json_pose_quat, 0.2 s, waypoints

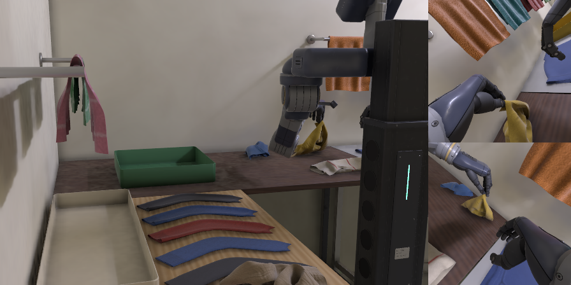R 542 -330 142, 9 26 -96, 92 34 18, 40, tips 15 19 124, 21 74 126, 4 74 126, -13 75 122, -28 77 109. L 658 -157 166, 45 -30 -84, -61 59 -53, 0, tips 14 -44 125, 21 -56 127, 4 -47 126, -13 -47 121, -28 -49 109. Base. Camera -1263 833 468, 95 -25 -19, -25 -97 0
{"right": {"position": [0.542, -0.330, 0.142], "rotation": [0.036, -0.558, -0.819, -0.133], "gripper": 0.040, "thumb": [0.015, 0.019, 0.124], "index": [0.021, 0.074, 0.126], "middle": [0.004, 0.074, 0.126], "ring": [-0.013, 0.075, 0.122], "little": [-0.028, 0.077, 0.109]}, "left": {"position": [0.658, -0.157, 0.166], "rotation": [0.153, -0.388, 0.877, -0.237], "gripper": 0.000, "thumb": [0.014, -0.044, 0.125], "index": [0.021, -0.056, 0.127], "middle": [0.004, -0.047, 0.126], "ring": [-0.013, -0.047, 0.121], "little": [-0.028, -0.049, 0.109]}, "base": [0.000, 0.000, 0.000]}

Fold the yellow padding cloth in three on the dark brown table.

{"right": {"position": [0.541, -0.331, 0.142]}, "left": {"position": [0.649, -0.144, 0.195], "rotation": [0.158, -0.420, 0.863, -0.234], "thumb": [0.017, -0.066, 0.117], "index": [0.020, -0.041, 0.121], "middle": [0.005, -0.042, 0.123], "ring": [-0.013, -0.048, 0.121]}}
